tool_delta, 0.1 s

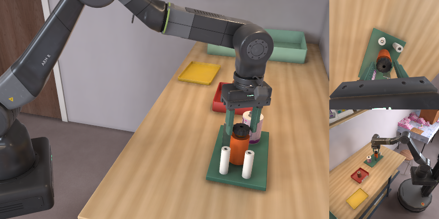R 197 469 733, 0 100 0, -98 0 -19, 55. Base. Camera 1372, 0 49 87, 100 0 0

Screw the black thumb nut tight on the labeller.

R500500500500500440500 B500500500
